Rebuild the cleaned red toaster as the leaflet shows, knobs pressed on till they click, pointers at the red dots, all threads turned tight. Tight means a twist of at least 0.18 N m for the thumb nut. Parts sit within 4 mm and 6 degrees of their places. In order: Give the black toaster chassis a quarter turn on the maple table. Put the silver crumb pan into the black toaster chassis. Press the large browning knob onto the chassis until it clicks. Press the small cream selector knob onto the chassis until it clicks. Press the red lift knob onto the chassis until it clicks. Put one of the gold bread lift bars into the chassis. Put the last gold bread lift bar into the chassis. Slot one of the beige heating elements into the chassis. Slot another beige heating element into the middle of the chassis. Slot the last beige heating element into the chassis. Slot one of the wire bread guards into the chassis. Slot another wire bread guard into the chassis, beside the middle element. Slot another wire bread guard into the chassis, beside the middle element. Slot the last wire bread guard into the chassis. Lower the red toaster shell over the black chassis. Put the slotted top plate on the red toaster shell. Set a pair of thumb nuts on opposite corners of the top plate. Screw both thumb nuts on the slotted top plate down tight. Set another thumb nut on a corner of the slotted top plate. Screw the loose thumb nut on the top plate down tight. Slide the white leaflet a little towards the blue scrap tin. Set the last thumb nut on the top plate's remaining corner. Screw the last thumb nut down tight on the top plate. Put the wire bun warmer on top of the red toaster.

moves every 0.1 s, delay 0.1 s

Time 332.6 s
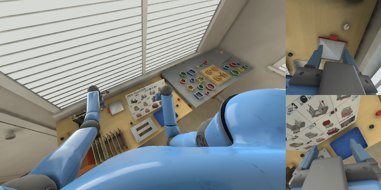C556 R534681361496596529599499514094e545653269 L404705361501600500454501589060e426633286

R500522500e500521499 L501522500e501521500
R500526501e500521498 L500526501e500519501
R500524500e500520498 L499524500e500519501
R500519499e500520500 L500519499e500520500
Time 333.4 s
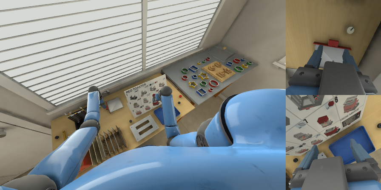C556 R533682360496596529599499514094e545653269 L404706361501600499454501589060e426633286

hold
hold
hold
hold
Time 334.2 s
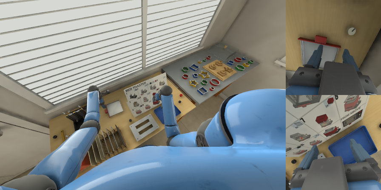C556 R533681360496596529599499514094e545653269 L404704360501600500454501589060e427635283

L507500479500502500500
L507500478500502500500
L505501482
L503501489500501500500
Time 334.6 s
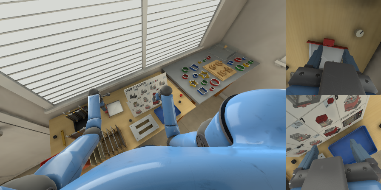C556 R533681360496596529599499514094e545653269 L407704352500600500457500590060e429642274

L501500495
hold
hold
hold
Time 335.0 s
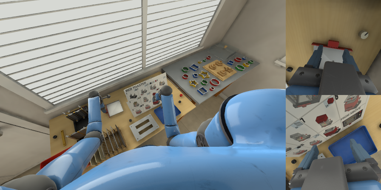C556 R533681360496596529599499514094e545653269 L408704349500600500457500590060e430642273

L499511499
L498521498
L498524498
L499523499
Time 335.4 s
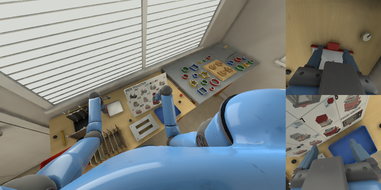C556 R533681360496596529599499514094e545653269 L407710349500600500457500590060e429642273

L499519500
L500513500
L500506500
L500501500
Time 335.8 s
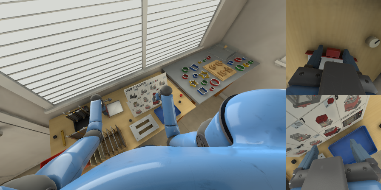C556 R533681360496596529599499514094e545653269 L407718349500600500457500590060e429641274

hold
L500500500500500500460
L500500500500500500460
L500500500500500500460
hold
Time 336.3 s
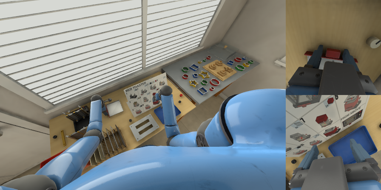C556 R533681360496596529599499514094e545653269 L407718349500600500457500590054e429641274

L500499500500500500460
L500499499500500500460
hold
hold
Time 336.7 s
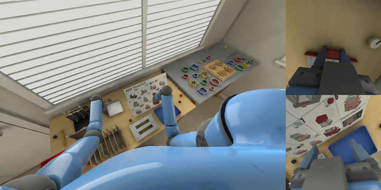C556 R533681360496596529599499514094e545653269 L407718349500600500457500590039e429642274

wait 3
L500489500
L501480501500501500500
L502482502501507500500
L504489503500513500500
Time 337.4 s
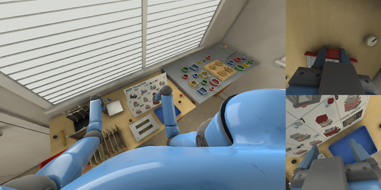C556 R533681360496596529599499514094e545653269 L407712349499600500462500592039e430642273

L504494503500517500500
L504496503500518500500
L504497503500518499500
L504497504500518499500
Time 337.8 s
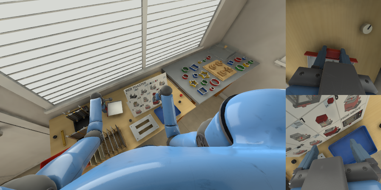C556 R533681360496596529599499514094e545653269 L409710350499600500484500599039e430642274

L504497503500518500500
L504496503501518500500
L504496503501518500500
L504497503500518500500
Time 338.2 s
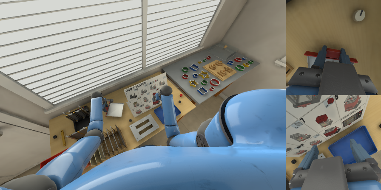C556 R533681360496596529599499514094e545653269 L410709352500600501513499599039e431642275

L504496503500518499500
L504496503500518499500
L504497503500518500500
L505497502500518500500
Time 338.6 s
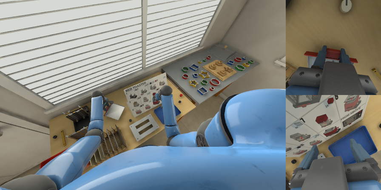C556 R533681360496596529599499514094e545653269 L412708353500600501540499592039e431641276

L504497502500518500500
L504497502500518500500
L504497502500518500500
L504498502500518500500
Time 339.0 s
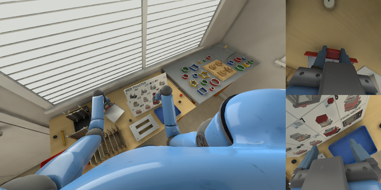C556 R533681360496596529599499514094e545653269 L414707355500600501567499574039e432641276

L504498502500518499500
L504498501500518499500
L504497501500518500500
L504498501500518500500
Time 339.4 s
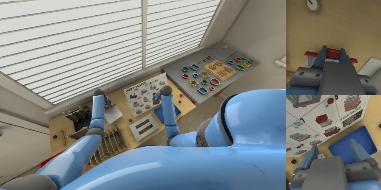C556 R533681360496596529599499514094e545653269 L416706355501600501583499555039e432641277

L504498501499518500500
L504498500499518500500
L503498500500518500500
L503499500500518500500
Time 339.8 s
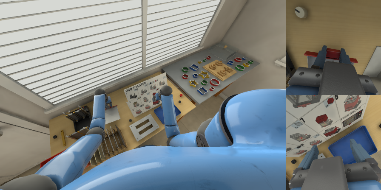C556 R533681360496596529599499514094e545653269 L418705356501600501597499526039e433640277

L503499500500518500500
L503499500500518500500
L503499500500518500500
L503499499500518500500
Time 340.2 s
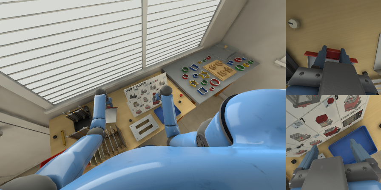C556 R533681360496596529599499514094e545653269 L419705356501600501600499501039e433640277

L503499499500518500500
L503500499500518500500
L503500498500518500500
L503500498500518500500
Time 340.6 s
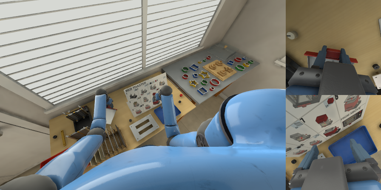C556 R533681360496596529599499514094e545653269 L420705355501600501596499473039e434641276

L502501498499518500500
L502501497499518501500
L502501497500518501500
L502502496500518500500
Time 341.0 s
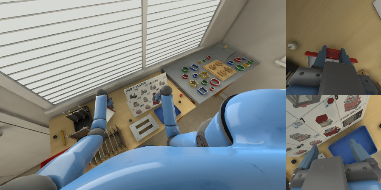C556 R533681360496596529599499514094e545653269 L421706354500600500585500447039e434642275

L502502496500518500500
L502502496500518500500
L502503495500518500500
L501504493499517500500
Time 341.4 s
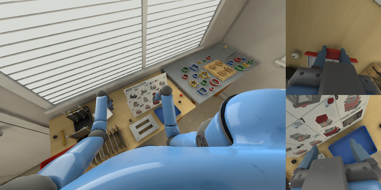C556 R533681360496596529599499514094e545653269 L422708352501600500564500423039e435643274

L501508488499513500500
L502513484500509500500
L502514483
L501510487500501501500
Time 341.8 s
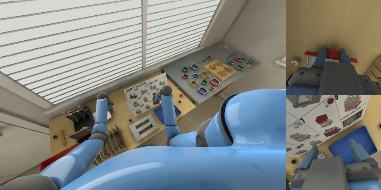C556 R533681360496596529599499514094e545653269 L423713346501600500552499414039e436645268

L500506492
hold
hold
hold
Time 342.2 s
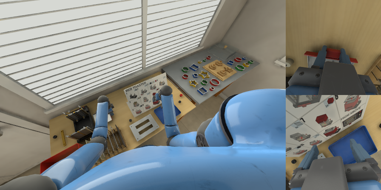C556 R533681360496596529599499514094e545653269 L423714344500600500552500414039e436646266

L497499498500501500500
L494499495
L493499494
L493499495
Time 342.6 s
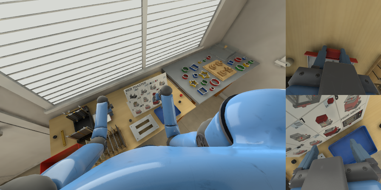C556 R533681360496596529599499514094e545653269 L421714343501600500551500414039e435647265

L491499495
L490499494
L489499493
L490500493
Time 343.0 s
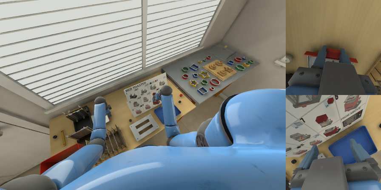C556 R533681360496596529599499514094e545653269 L416714340501600500551500414039e434647263

L494500496
hold
L500499500
hold
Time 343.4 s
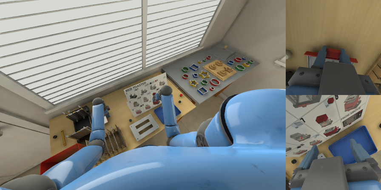C556 R533681360496596529599499514094e545653269 L415714339501600500551499414039e434648262

L498499499
L489499493
L478499486
L471500482
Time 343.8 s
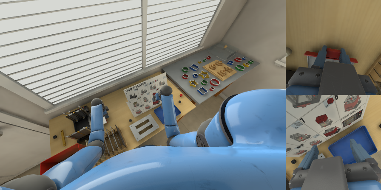C556 R533681360496596529599500514094e545653269 L408714335501600500551499414039e433648260

L469500480500500501500
L468499480
L469500481
L475501485
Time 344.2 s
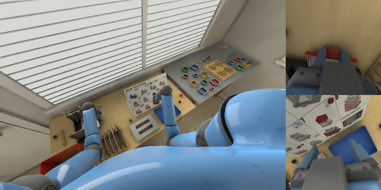C556 R533681360496596529599500514094e545653269 L394714327500600500551500414039e430649256

L482500489
L487500492
L490501493
L494500496
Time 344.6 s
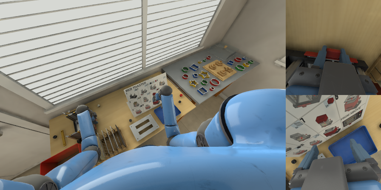C556 R533681360496596529599499514094e545653269 L389715324500600500551500414039e428650254

hold
L498499499500500501500
hold
hold
L497499499
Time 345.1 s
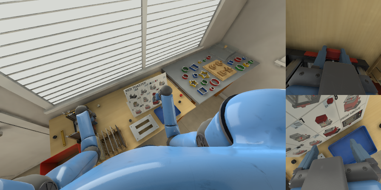C556 R533681360496596529599500514094e545653269 L389715324501600500551500414039e428650254

L496499498
hold
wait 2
L495500498
L494500497
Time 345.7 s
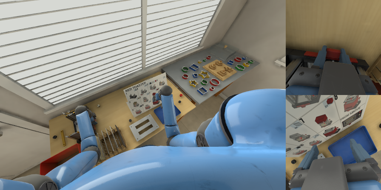C556 R533681360496596529599500514094e544653269 L388715323501600501550500414039e428650254

hold
L494500498
hold
hold
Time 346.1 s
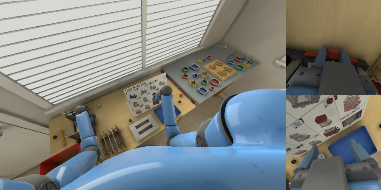C556 R533681360496596529599500514094e544653269 L388715323501600501550500413039e427650254

L495500498500499501515
hold
hold
hold
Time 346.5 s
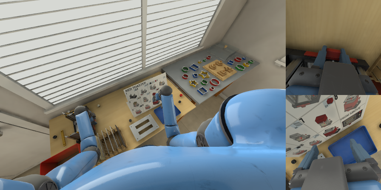C556 R533681360496596529599500514094e544653269 L388715323501600501550500413051e428650254

L497498500
L500488502
L504475503
L512468496500497502500
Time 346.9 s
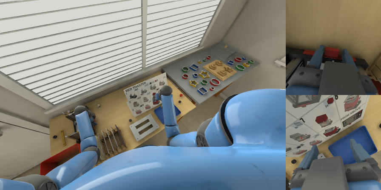C556 R533681360496596529599499514094e545653269 L388711323500600501551500414054e429650254

L519465488502495502500
L523463481504491503500
L524462477506486504500
L522462476507484504500
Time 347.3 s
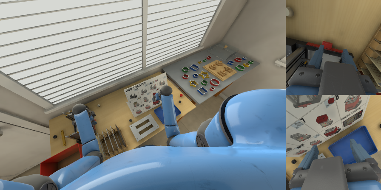C556 R533681360496596529599499514094e545653269 L396695318496600505560507420054e436653243

L520463476508484503500
L517465476509484503500
L515467476508485503500
L514470476508486502500
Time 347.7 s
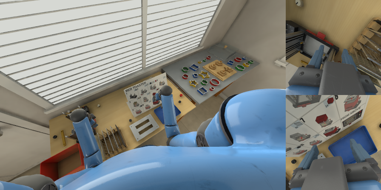C556 R533681360496596529599499514094e545653269 L405679307487598517576520438054e443654229

L513476478507488501500
L511485482504492501500
L509493487502496500500
L505498493501498500500
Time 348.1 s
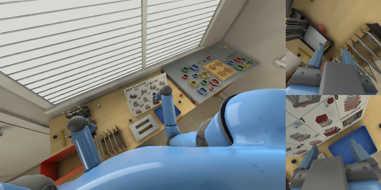C556 R533681360496596529599500514094e545653269 L410670298482596523584527453054e446653220

hold
hold
hold
hold
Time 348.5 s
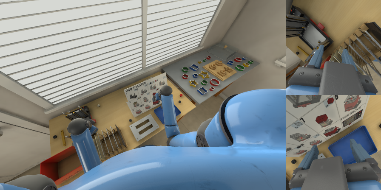C556 R533681360496596529599499514094e545653269 L411670297482596523585527454054e447653219

L500499500 B501497497
B505490489
B510480477
B514470466
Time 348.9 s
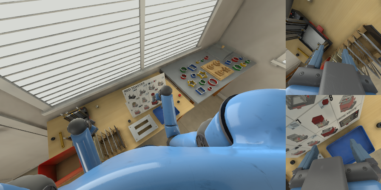C555 R534681361497595530599499514094e545653270 L412670298483596524585527454054e447653219

B518460456
B521452448
B523447441
B524443437
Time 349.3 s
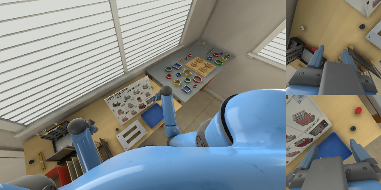C556 R534681360496596529599499514094e541653267 L411670297482596523585527454054e444653215

B525442435
B525442435
B524445438
B522449443
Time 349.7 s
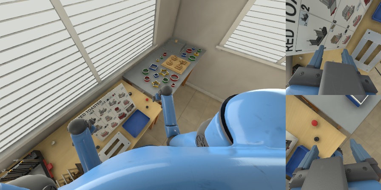C556 R533681360496596529599500514094e541653267 L411669297482596523584527454054e444653215

B519456450
B517463459
B513473469
B508483480
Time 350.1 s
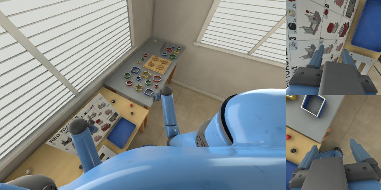C556 R533682360496596529599500514094e543653268 L410669297481596523584527454054e445653218

hold
hold
hold
hold
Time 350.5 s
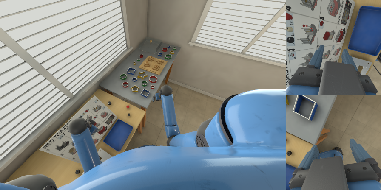C556 R534681361496596529599499514094e545653269 L411669297482596523585527454054e447653219

hold
hold
hold
hold
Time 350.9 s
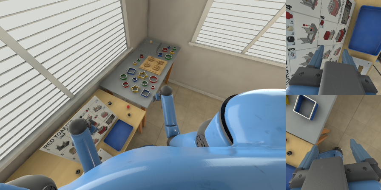C556 R533681360496596529599500514094e544653268 L410669297482596523584527454054e446653219

hold
L501498510501495499500
L506497523502491499500
L512497534503487498500
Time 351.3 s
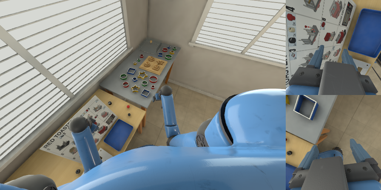C555 R534681361496596529599499514094e545653270 L412669303481595523588527460054e445654224

L518497542505484498500
L521498544506483498500
L521499543506483497500
L520500541507483497500
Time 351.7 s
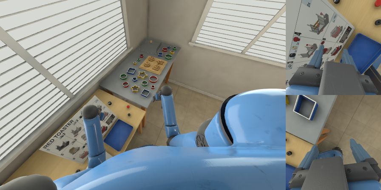C556 R533681360496596529599499514094e545653269 L420668321478594525596526486054e441654237

L519501540507484497500
L517503539507484497500
L514504538506483497500
L511504537506483496500
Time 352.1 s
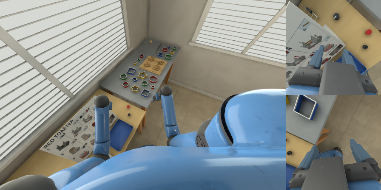C556 R533681360496596529599499514094e545653269 L428669339475593528597522514054e442652251

L508505535506484496500
L504506532506484496500
L500507530505483496500
L496509528504483496500
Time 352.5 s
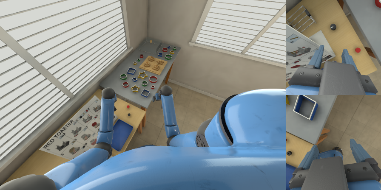C556 R533681360496596529599499514094e545653269 L430672353473592529590514540054e443648262

L493511526504483496500
L489513523504483496500
L485515521503483496500
L481517518502483495500
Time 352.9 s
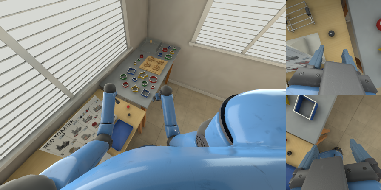C556 R533681360496596529599499514094e545653269 L425679365471593525575506566054e442644272

L479520516502483496500
L476525513502483496500
L475530510502483496500
L479534507501488498500
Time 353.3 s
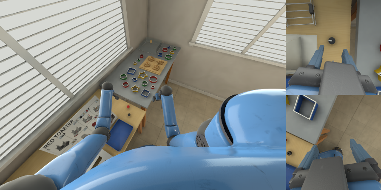C556 R533681360496596529599499514094e545653269 L414692371471594519556500583054e438639279

L484535504500494499500
L491528501
L497518500
L499509500501500500500
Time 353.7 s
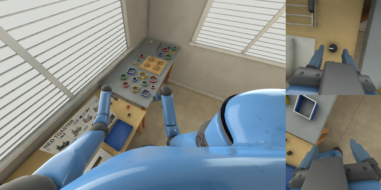C556 R533681360496596529599499514094e545653269 L411702372471594518553500585054e437637282

hold
hold
hold
L501511500500499500500
L502521501499498500500
